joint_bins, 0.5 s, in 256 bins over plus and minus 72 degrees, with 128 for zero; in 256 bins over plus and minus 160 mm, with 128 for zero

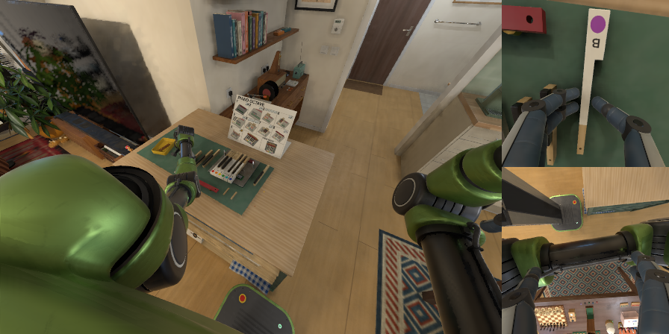R joints -3 76 130 -2 114 1, 270 -206 1447, 0 0 -100, 100 0 0, 126, tips 0 -75 146, 12 74 147, -12 74 147. L joints 45 45 50 -27 -69 -130, 532 728 922, 0 -6 -100, -1 100 -6, 18, tips 0 18 146, 12 -17 147, -12 -17 147. Torso joints 659. Base. Head 30 48. Camera 103 42 1663, 58 33 -75, 50 -87 0

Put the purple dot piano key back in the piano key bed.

128 128 128 128 128 128 255 128 128 128 128 128 128 128 128 128 128 128 128 128 128 128 0 128 119 126 128 135 127 128 134 127 128 128 128 128 128 128
